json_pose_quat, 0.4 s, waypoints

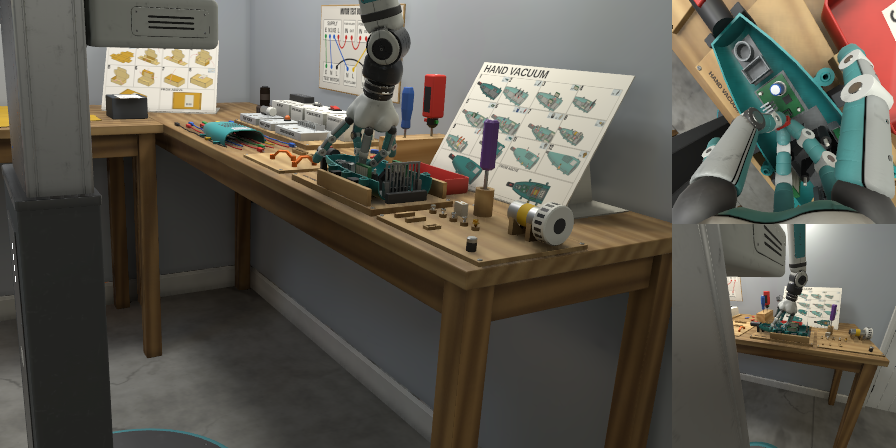R 512 1 914, 1 31 -95, 2 -95 -31, 4, tips 0 -10 146, 90 -29 145, 6 8 146, -6 8 147, -92 -30 144. Base. Camera -221 -1229 1179, 46 84 -27, 88 -47 4
{"arm": {"position": [0.512, 0.001, 0.914], "rotation": [0.156, -0.988, -0.008, -0.006], "gripper": 0.004, "thumb": [0.000, -0.010, 0.146], "index": [0.090, -0.029, 0.145], "middle": [0.006, 0.008, 0.146], "ring": [-0.006, 0.008, 0.147], "little": [-0.092, -0.030, 0.144]}, "base": [0.000, 0.000, 0.000]}

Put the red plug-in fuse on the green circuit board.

{"arm": {"position": [0.513, 0.002, 0.912], "gripper": 0.000, "thumb": [0.000, -0.002, 0.142], "index": [0.091, -0.029, 0.145], "middle": [0.000, 0.002, 0.142], "ring": [-0.001, 0.001, 0.142], "little": [-0.091, -0.029, 0.145]}}
